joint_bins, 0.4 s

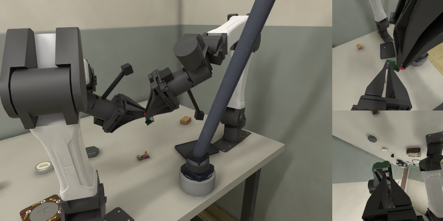R joints 97 -11 114 30 134 7, 132 50 198, 62 61 -49, -78 50 -38, 10. L joints 33 -19 131 49 35 89, 161 38 190, -28 -79 -54, -78 52 -35, 6. Camera -319 442 443, 65 -66 -37, -72 -69 -2

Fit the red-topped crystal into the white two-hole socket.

128 128 131 128 132 137 0 128 125 128 128 133 128 0
